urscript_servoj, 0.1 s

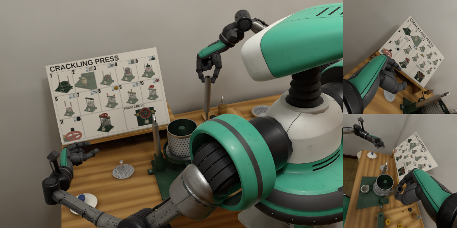R joints 69 42 -44 108 79 -84 18, 477 -81 355, -12 14 -98, 76 65 0, 7, tips 14 31 124, 15 62 125, 7 44 63, -10 43 56, -22 42 51. L joints 27 30 10 61 105 -65 -1, 590 330 193, 17 -97 -14, -98 -17 0, 24, tips 15 -20 124, 15 -73 126, 6 -44 74, -10 -40 66, -22 -39 59. Torso joints 309. Base. Camera -428 589 977, 72 -41 -56, -54 -84 -7
servoj([1.1962, 0.7312, -0.7608, 1.8808, 1.3738, -1.4655, 0.3084]) # right
rq_move(236) # right
set_thumb([0.014, 0.031, 0.124]) # right
set_index([0.015, 0.062, 0.125]) # right
set_middle([0.007, 0.044, 0.063]) # right
set_ring([-0.010, 0.043, 0.056]) # right
set_little([-0.022, 0.042, 0.051]) # right
servoj([0.4627, 0.5178, 0.1741, 1.0571, 1.8278, -1.1338, -0.0185]) # left
rq_move(192) # left
set_thumb([0.015, -0.020, 0.124]) # left
set_index([0.015, -0.073, 0.126]) # left
set_middle([0.006, -0.044, 0.074]) # left
set_ring([-0.010, -0.040, 0.066]) # left
set_little([-0.022, -0.039, 0.059]) # left
set_torso([0.309])
set_base([0.000, 0.000, 0.0000])

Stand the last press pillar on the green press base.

servoj([1.1476, 0.7343, -0.7796, 1.8844, 1.3448, -1.4251, 0.2970]) # right
rq_move(255) # right
set_thumb([0.016, 0.051, 0.117]) # right
set_index([0.018, 0.042, 0.118]) # right
set_middle([0.007, 0.045, 0.063]) # right
servoj([0.4623, 0.5178, 0.1740, 1.0580, 1.8276, -1.1334, -0.0181]) # left
